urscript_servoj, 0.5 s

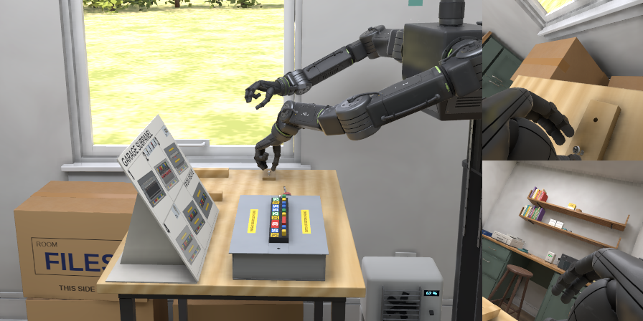R joints 99 95 -126 93 37 28 63, 504 -470 189, 61 43 -67, 74 0 67, 24, tips 12 21 104, 20 57 105, 5 57 105, -8 34 55, -18 33 50. L joints 63 -12 -89 62 40 -54 42, 499 -230 38, 0 0 -100, -74 67 0, 18, tips 12 -24 104, 20 -54 105, 5 -54 105, -8 -34 56, -18 -33 51. Torso joints 751. Base. Camera 861 1698 619, -14 -95 -27, -99 15 -1
servoj([1.7336, 1.6640, -2.2013, 1.6215, 0.6393, 0.4895, 1.1006]) # right
rq_move(180) # right
set_thumb([0.012, 0.021, 0.104]) # right
set_index([0.020, 0.057, 0.105]) # right
set_middle([0.005, 0.057, 0.105]) # right
set_ring([-0.008, 0.034, 0.055]) # right
set_little([-0.018, 0.033, 0.050]) # right
servoj([1.1050, -0.2091, -1.5486, 1.0789, 0.6911, -0.9369, 0.7344]) # left
rq_move(199) # left
set_thumb([0.012, -0.024, 0.104]) # left
set_index([0.020, -0.054, 0.105]) # left
set_middle([0.005, -0.054, 0.105]) # left
set_ring([-0.008, -0.034, 0.056]) # left
set_little([-0.018, -0.033, 0.051]) # left
set_torso([0.751])
set_base([0.000, 0.000, 0.0000])

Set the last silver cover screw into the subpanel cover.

set_thumb([0.013, 0.021, 0.104]) # right
set_middle([0.005, 0.058, 0.105]) # right
set_ring([-0.008, 0.034, 0.054]) # right
servoj([1.0848, -0.2138, -1.5568, 1.0551, 0.6767, -0.9120, 0.7320]) # left
set_thumb([0.012, -0.025, 0.105]) # left
set_ring([-0.009, -0.034, 0.056]) # left
set_base([0.000, 0.000, 0.0003])
